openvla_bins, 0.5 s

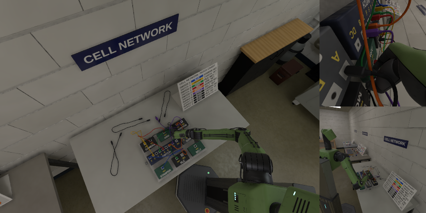R 112 202 1244, -40 -27 88, -89 35 -29, 8, tips 15 30 124, 15 62 126, 6 43 74, -10 40 66. Base. Camera 2116, 2 -42 -91

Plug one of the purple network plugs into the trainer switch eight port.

128 127 128 128 128 128 0 129 136 128 130 118 128 128 128 128 128 128 128 128 128 128
